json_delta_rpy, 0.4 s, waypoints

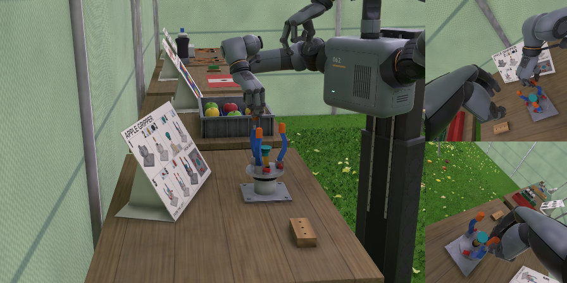R 470 -85 1115, -5 2 -100, 17 99 1, 10, tips 17 31 123, 24 57 125, 6 57 124, -14 43 56. L 418 48 1322, 1 0 -100, -94 35 -1, 32, tips 17 -22 123, 26 -71 124, 6 -71 124, -13 -40 67. Base. Camera 1453 1180 1510, -52 -80 -29, -84 55 -2

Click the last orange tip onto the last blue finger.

{"right": {"position": {"x": 0.2, "y": 0.4, "z": -6.6}, "rotation": {"roll": 0.1, "pitch": -0.1, "yaw": -0.1}, "grip": 0.00, "thumb": {"thumb_x": 5.4, "thumb_y": 31.0, "thumb_z": -13.0}, "index": {"index_x": -2.0, "index_y": -18.6, "index_z": -8.2}, "middle": {"middle_x": 0.0, "middle_y": -12.2, "middle_z": -6.3}, "ring": {"ring_x": 0.2, "ring_y": -0.3, "ring_z": 0.4}}, "left": {"position": {"x": 0.4, "y": 1.1, "z": -0.3}, "rotation": {"roll": -0.1, "pitch": 0.0, "yaw": 0.0}, "thumb": {"thumb_x": 0.1, "thumb_y": -0.1, "thumb_z": 0.0}, "index": {"index_x": 0.4, "index_y": -0.1, "index_z": 0.0}, "middle": {"middle_x": 0.0, "middle_y": 0.1, "middle_z": 0.0}, "ring": {"ring_x": -0.2, "ring_y": 0.0, "ring_z": 0.1}}}
